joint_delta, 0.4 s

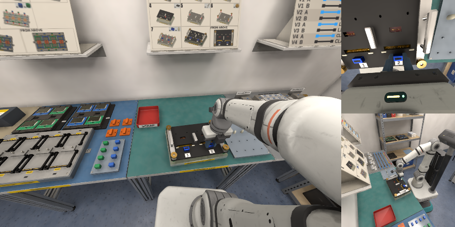R joints 4 -17 141 0 55 -16, 309 -16 76, 1 0 -100, 21 -98 0, 25. Torso joints 312. Base. Camera 5 155 549, 73 4 -68, 6 -100 0

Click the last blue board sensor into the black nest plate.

R500505506500489500475 B500500500
